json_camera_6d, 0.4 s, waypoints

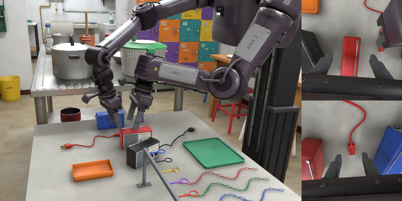R -143 89 1132, 19 88 44, -54 -28 79, 44. L -67 80 1048, -29 93 22, -31 -31 90, 80. Base. Camera 515, 3 -95 -32
{"right": {"position": [-0.143, 0.089, 1.132], "rotation": [-0.818, 0.391, -0.423, -0.542, -0.276, 0.793], "gripper": 0.044}, "left": {"position": [-0.067, 0.080, 1.048], "rotation": [-0.903, -0.194, -0.384, -0.314, -0.312, 0.897], "gripper": 0.080}, "base": [0.000, 0.000, 0.000]}

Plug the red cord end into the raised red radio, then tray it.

{"right": {"position": [-0.139, 0.137, 1.152], "rotation": [-0.824, 0.387, -0.414, -0.535, -0.288, 0.794], "gripper": 0.044}, "left": {"position": [-0.083, 0.150, 1.064], "rotation": [-0.906, -0.192, -0.376, -0.306, -0.316, 0.898], "gripper": 0.080}, "base": [0.000, 0.000, 0.000]}
